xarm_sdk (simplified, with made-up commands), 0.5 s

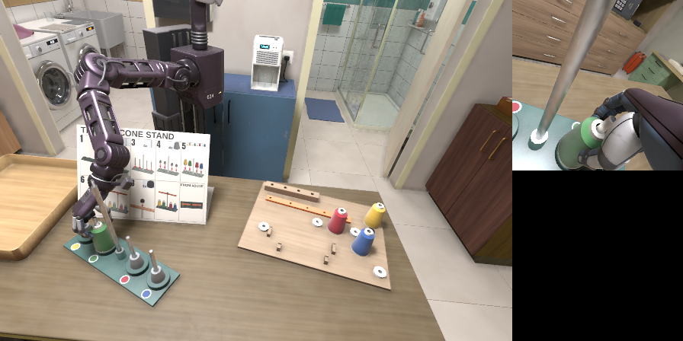R 295 -667 937, 16 -3 -99, -19 -98 0, 35, tips 12 12 105, 20 60 105, 6 60 105, -9 36 47, -18 35 43. Base. Camera 860 -834 1516, -41 68 -61, 83 56 7
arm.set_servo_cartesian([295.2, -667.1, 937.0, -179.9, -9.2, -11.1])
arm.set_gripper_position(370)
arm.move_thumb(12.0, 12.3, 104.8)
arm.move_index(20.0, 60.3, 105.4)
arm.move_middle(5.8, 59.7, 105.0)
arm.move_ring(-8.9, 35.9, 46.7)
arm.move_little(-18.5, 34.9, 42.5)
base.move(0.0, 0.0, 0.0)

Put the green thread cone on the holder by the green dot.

arm.set_servo_cartesian([294.3, -667.2, 936.7, -179.9, -9.2, -11.1])
arm.set_gripper_position(421)
arm.move_thumb(12.0, 8.6, 104.8)
arm.move_index(20.1, 63.4, 105.4)
arm.move_middle(6.0, 62.9, 105.1)
arm.move_ring(-9.1, 36.1, 46.4)
arm.move_little(-18.1, 34.9, 42.5)
base.move(0.2, -0.1, 0.0)
